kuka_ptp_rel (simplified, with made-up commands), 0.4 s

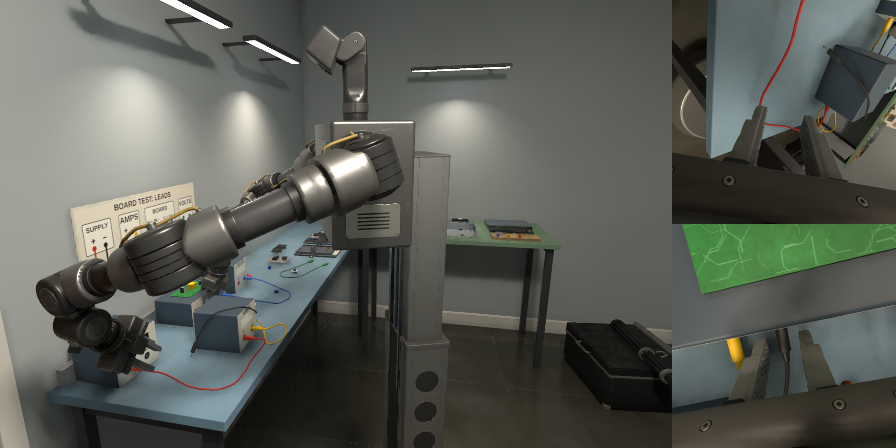R joints 54 48 -85 97 -59 -40 148, 492 -358 50, 27 -10 -96, -35 -94 0, 30. L joints 71 17 -94 50 -68 35 101, 544 108 132, -33 -60 -73, -23 -70 68, 34. Torso joints 880. Base. Camera 238 982 630, -13 -97 -22, -99 14 -1

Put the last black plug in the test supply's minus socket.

R: PTP_REL {A1 0.18, A2 9.77, A3 -0.65, A4 15.97, A5 1.99, A6 0.98, A7 -14.95}
L: PTP_REL {A1 -10.76, A2 -5.32, A3 14.25, A4 -6.12, A5 3.94, A6 -3.21, A7 20.17}
L: GRIP(37.1)
SET_torso({t1 -0.8})
